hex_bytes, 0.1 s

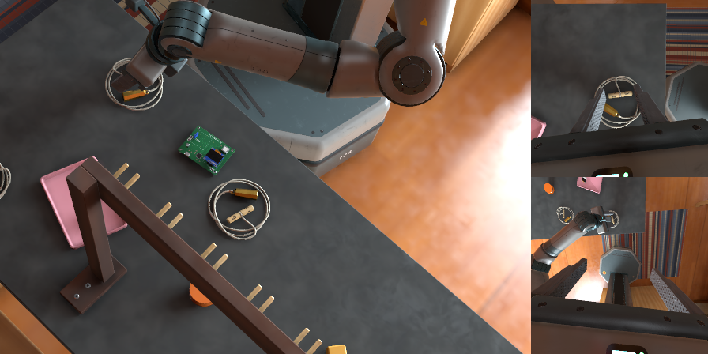R -36 747 890, 0 100 0, -58 0 81, 128. L -100 1298 770, -37 90 23, 52 0 85, 57. Camera 1322, 10 91 40, 99 -11 0

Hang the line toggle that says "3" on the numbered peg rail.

8008008008008008000008048018048008008008DF
